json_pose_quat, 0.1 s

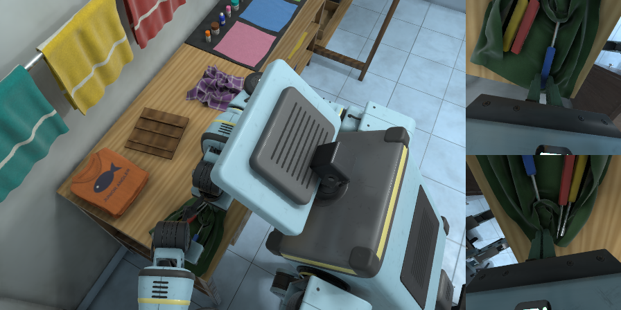R 430 71 826, 0 0 -100, 100 -6 0, 2. L 443 227 823, 0 -5 -100, -100 4 0, 12. Base. Camera 217 372 1811, 21 -43 -88, -91 -41 -2
{"right": {"position": [0.430, 0.071, 0.826], "rotation": [0.000, -0.727, -0.687, -0.001], "gripper": 0.002}, "left": {"position": [0.443, 0.227, 0.823], "rotation": [0.018, 0.693, -0.720, 0.018], "gripper": 0.012}, "base": [0.000, 0.000, 0.000]}

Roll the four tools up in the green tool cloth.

{"right": {"position": [0.430, 0.069, 0.826], "rotation": [0.002, -0.727, -0.687, -0.003], "gripper": 0.001}, "left": {"gripper": 0.002}}
